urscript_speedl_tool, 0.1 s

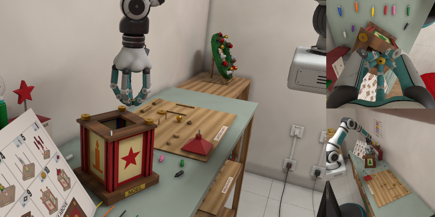R -71 280 831, 0 100 0, 33 1 -94, 19, tips 0 -17 145, 16 -5 145, 10 14 146, -11 14 145, -16 -5 145. Base. Camera 526, 2 34 94, 100 -6 0

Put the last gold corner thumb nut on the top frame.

speedl(in_tool([-0.146, 0.110, -0.010, 0.00, 0.01, -2.04]), a=5)
rq_move(248)
set_thumb([0.000, 0.000, 0.000])
set_index([0.000, 0.000, 0.000])
set_middle([0.000, 0.000, 0.000])
set_ring([0.000, 0.000, 0.000])
set_little([0.000, 0.000, 0.000])
set_base([0.000, 0.000, 0.00])
